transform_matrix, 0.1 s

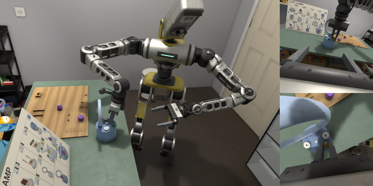R 458 -213 99, 3 -21 -98, -99 -15 0, 16. L 419 13 129, 40 -89 -21, -91 -41 -1, 110. Base. Camera 1208 40 798, -82 -13 -56, -22 97 9
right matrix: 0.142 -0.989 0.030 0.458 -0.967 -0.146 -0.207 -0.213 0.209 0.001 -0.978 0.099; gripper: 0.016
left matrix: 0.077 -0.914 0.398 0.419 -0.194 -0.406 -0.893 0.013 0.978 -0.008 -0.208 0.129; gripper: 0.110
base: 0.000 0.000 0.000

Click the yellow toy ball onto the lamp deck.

right matrix: 0.142 -0.989 0.029 0.458 -0.967 -0.145 -0.207 -0.213 0.209 0.001 -0.978 0.095; gripper: 0.000
left matrix: 0.077 -0.914 0.398 0.418 -0.194 -0.406 -0.893 0.013 0.978 -0.008 -0.208 0.129
